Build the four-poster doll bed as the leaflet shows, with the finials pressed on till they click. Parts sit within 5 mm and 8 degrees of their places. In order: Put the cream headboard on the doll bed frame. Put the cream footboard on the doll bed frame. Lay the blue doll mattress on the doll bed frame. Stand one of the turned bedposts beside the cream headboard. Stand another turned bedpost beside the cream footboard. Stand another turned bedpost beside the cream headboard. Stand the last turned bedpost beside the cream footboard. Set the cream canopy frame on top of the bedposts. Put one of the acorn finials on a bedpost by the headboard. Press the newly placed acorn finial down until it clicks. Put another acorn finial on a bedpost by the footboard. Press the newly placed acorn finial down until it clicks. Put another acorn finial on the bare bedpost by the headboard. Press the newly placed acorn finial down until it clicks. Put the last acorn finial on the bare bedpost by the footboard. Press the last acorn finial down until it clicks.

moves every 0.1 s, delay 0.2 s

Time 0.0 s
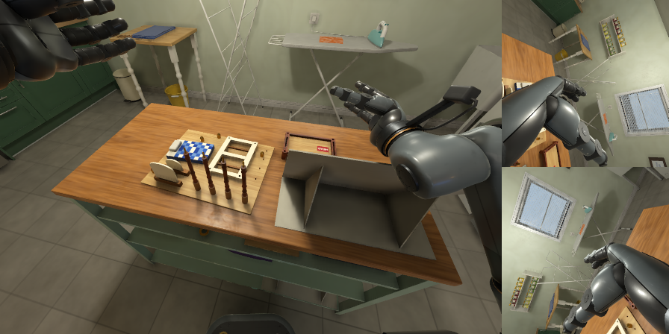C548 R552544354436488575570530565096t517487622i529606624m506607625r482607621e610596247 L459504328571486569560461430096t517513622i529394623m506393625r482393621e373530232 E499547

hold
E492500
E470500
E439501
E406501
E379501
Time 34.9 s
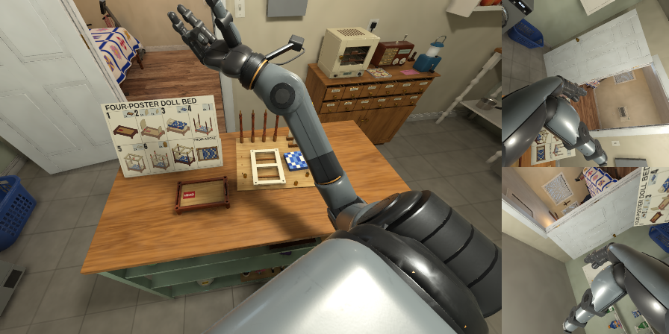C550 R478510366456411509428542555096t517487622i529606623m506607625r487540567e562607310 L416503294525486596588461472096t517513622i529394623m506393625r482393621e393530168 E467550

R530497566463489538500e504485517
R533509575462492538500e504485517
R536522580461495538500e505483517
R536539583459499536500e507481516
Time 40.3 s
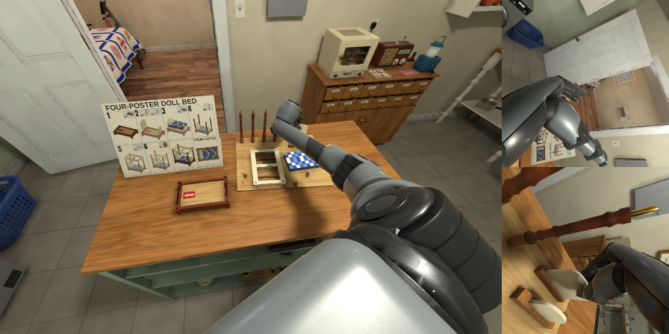C550 R558639438557582509492495600001t516537624i524554625m506554625r487540566e564590327 L416503294525486596588461472096t517513622i529394623m506393625r482393621e393530168 E467550

Rm500488494r500500497
Rr500500497
R499500500i499486494r500500497
hold
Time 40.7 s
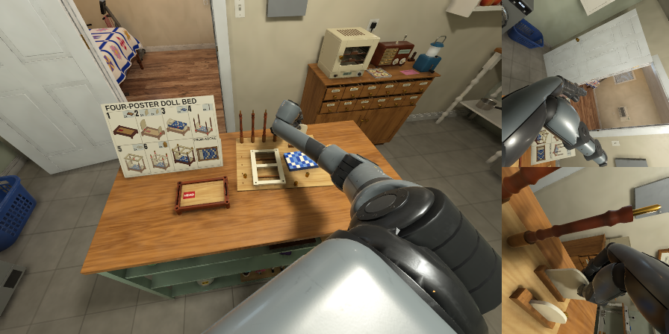C550 R558639438557582508492495600000t516538623i524554625m506554624r487540562e564590327 L416503294525486596588461472096t517513622i529394623m506393625r482393621e393530168 E467550

Rr500501497
R500500500
hold
R500496500r500501498
R500488500e507495501
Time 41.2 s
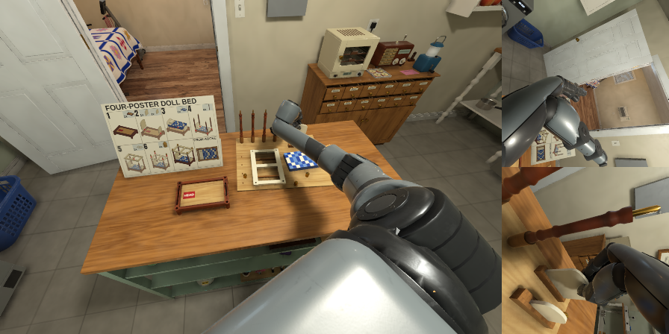C550 R558639438557582508492495600000t516538623i524554625m506554624r487541558e564590327 L416503294525486596588461472096t517513622i529394623m506393625r482393621e393530168 E467550

R500478500
R500471499500499500500
R495464495500498500500
R487456488499495499500
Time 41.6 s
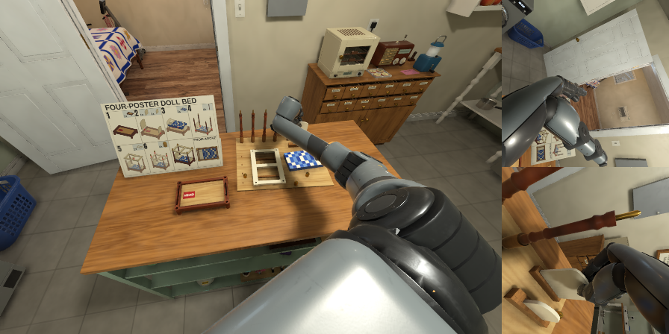C550 R557632438557582509492495600000t516538623i524554625m506554624r487542557e567587327 L416503294525486596588461472096t517513622i529394623m506393625r482393621e393530168 E467550

R475457480499490499500
R463467472499485499500
R455479466498482498500
R452489463498481498500e512501491
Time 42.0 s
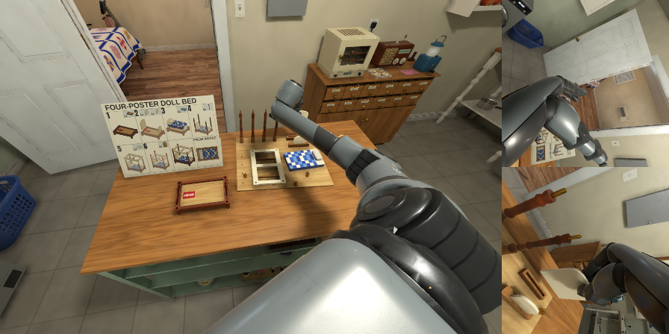C550 R549615432556581515480496598000t516538623i524554625m506554624r487542556e575586324 L416503294525486596588461472096t517513622i529394623m506393625r482393621e393530168 E467550

R451496462498481498500
R449502462498480498500
R449505463498480499500
R450506462498480499500
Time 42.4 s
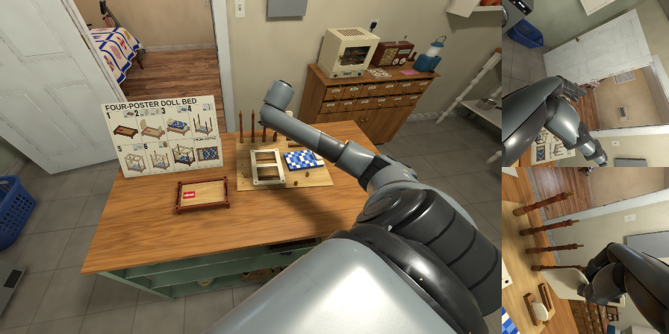C550 R528610417552580530452499588000t516538623i524554625m506554624r487542556e578587321 L416503294525486596588461472096t517513622i529394623m506393625r482393621e393530168 E467550

R450505463499480498500
R450505462499480498500
R451505463499480499500
R451505463499480499500e491503504
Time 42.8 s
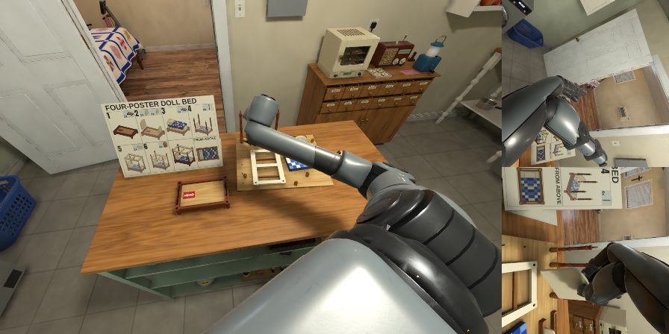C550 R505612402543579543428502569000t516538623i524554625m506554624r487542556e577590319 L416503294525486596588461472096t517513622i529394623m506393625r482393621e393530168 E467550

R451505464499480498500
R450505463500480498500
R450505463500480498500
R452504464500480498500
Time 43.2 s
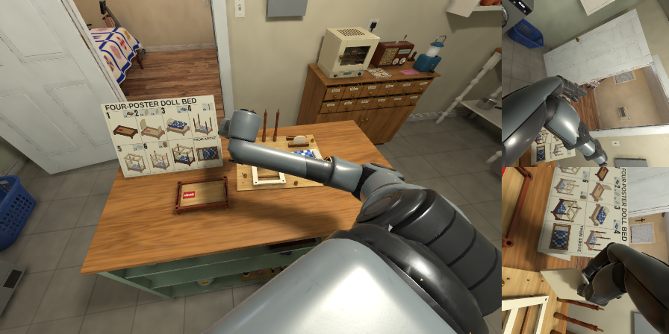C550 R483614386531578554410505544000t516538623i524554625m506554624r487542556e571592321 L416503294525486596588461472096t517513622i529394623m506393625r482393621e393530168 E467550

R453504465500480499500
R453505464500480499500
R452507464500480498500
R453509465501481498500
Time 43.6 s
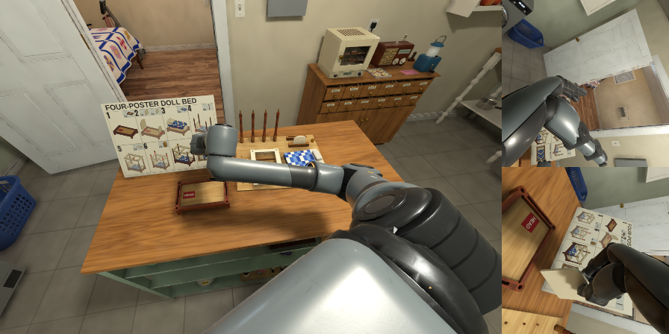C550 R461617371515577562401507515000t516538623i524554625m506554624r487542556e561594324 L416503294525486596588461472096t517513622i529394623m506393625r482393621e393530168 E467550

R453511466501483499500
R455517468500487500500
R464520474500491500500
R478521483
